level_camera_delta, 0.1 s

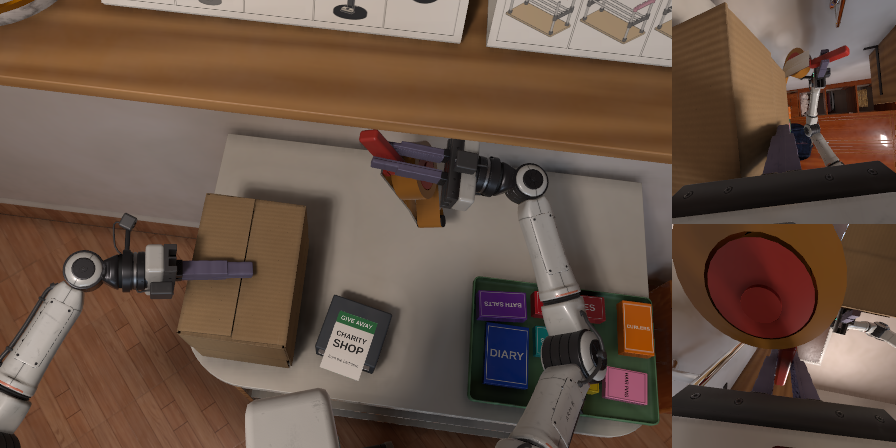R 80 931 513, -98 -12 16, -16 5 -99, 22. L -151 1023 336, 96 28 10, 27 -96 3, 0. Base. Camera 1239, 1 92 38, 100 -1 0

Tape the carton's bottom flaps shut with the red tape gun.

R447448499507496520490 L499508500499500502500 B500500500
